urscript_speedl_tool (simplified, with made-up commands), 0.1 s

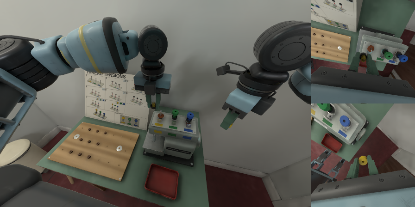R 222 253 200, 0 100 0, 79 0 61, 25. L -8 266 295, 0 100 0, 97 0 -23, 21. Base. Head 13 41. Camera 504, 0 66 75, 100 0 0

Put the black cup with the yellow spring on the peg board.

right: speedl(in_tool([0.000, 0.000, 0.000, 0.00, 0.00, 0.00]), a=5)
right: rq_move(212)
left: speedl(in_tool([-0.053, -0.166, 0.113, 0.00, 0.00, 0.00]), a=5)
left: rq_move(212)
set_base([0.000, 0.000, 0.00])
set_head([0.00, 0.00])
